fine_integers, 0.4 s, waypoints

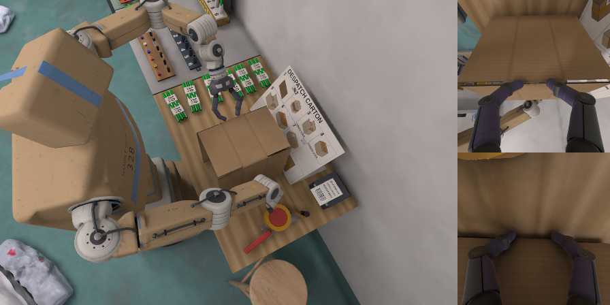R 495 -182 17, -6 31 -95, -99 -17 0, 60, tips 0 -39 146, 0 38 147. L 451 68 270, 11 -67 -73, 99 17 0, 37, tips 0 29 145, 0 -25 145. Base. Camera 280 -376 1133, 13 33 -94, 96 -28 4
49466,-18211,1675,-22242,18835,3632,6027,0,-3875,14624,0,3812,14670,45093,6775,27005,16101,19067,-6379,3680,0,2877,14498,0,-2463,14500,0,0,0

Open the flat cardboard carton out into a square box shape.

49408,-18087,1721,-22153,18631,3869,5942,0,-3815,14572,0,3789,14647,45716,2642,27540,18235,15823,-5249,5445,0,3377,14599,0,-3742,14721,10,-9,-3
